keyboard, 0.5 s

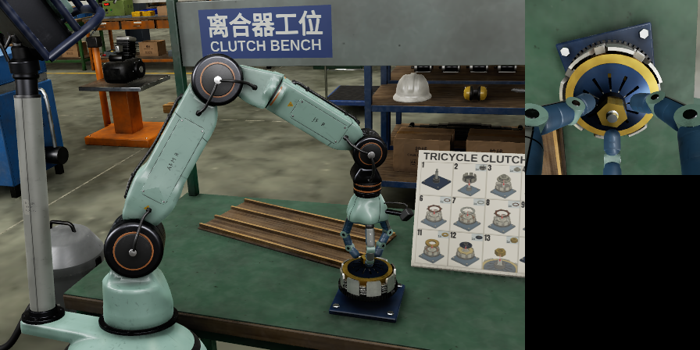R 194 650 1219, -1 100 0, -89 -1 -46, 40, tips 0 -28 147, 24 14 147, -24 14 147. Base. Camera 772, -2 34 94, 100 7 0

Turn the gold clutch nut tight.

> f3 q40 x11 thumb 0 5 0 index -5 -3 -1 middle 5 -3 0
